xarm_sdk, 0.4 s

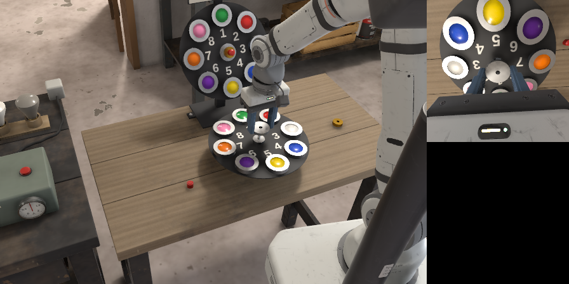R 442 158 128, 0 0 -100, -23 97 0, 47. Camera -356 446 847, 72 -15 -68, -18 -98 2
arm.set_servo_cartesian([442.0, 158.5, 127.5, -180.0, 0.0, -166.6])
arm.set_gripper_position(360)

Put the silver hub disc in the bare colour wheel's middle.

arm.set_servo_cartesian([442.4, 158.6, 102.9, -180.0, 0.1, -166.6])
arm.set_gripper_position(299)
